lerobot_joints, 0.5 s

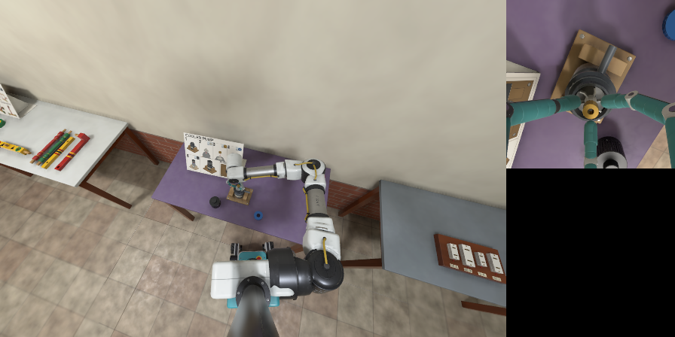R joints 79 15 -99 103 76 -80 -66, 493 74 162, 0 0 -100, -91 40 0, 26, tips 0 -19 199, 17 10 200, -17 10 200. Torso joints 489. Base. Camera 43 -7 1216, 48 -1 -88, -3 -100 0
{"j1.pos": 78.9, "j2.pos": 15.5, "j3.pos": -99.5, "j4.pos": 103.4, "j5.pos": 76.2, "j6.pos": -80.4, "j7.pos": -66.2, "grip.pos": 15, "thumb_x.pos": 0.0, "thumb_y.pos": -19.2, "thumb_z.pos": 199.0, "index_x.pos": 17.0, "index_y.pos": 10.1, "index_z.pos": 199.6, "middle_x.pos": -16.9, "middle_y.pos": 9.8, "middle_z.pos": 199.5, "t1.pos": 488.8, "forward.pos": 0.0, "left.pos": 0.0, "turn_left.pos": 0.0}

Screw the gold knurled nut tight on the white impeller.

{"j1.pos": 81.8, "j2.pos": 15.1, "j3.pos": -102.9, "j4.pos": 103.5, "j5.pos": 78.2, "j6.pos": -77.3, "j7.pos": -125.6, "grip.pos": 7, "thumb_x.pos": 0.0, "thumb_y.pos": -11.3, "thumb_z.pos": 199.9, "index_x.pos": 9.7, "index_y.pos": 5.6, "index_z.pos": 199.6, "middle_x.pos": -11.1, "middle_y.pos": 5.7, "middle_z.pos": 199.5, "t1.pos": 489.0, "forward.pos": 0.1, "left.pos": 0.0, "turn_left.pos": 0.0}
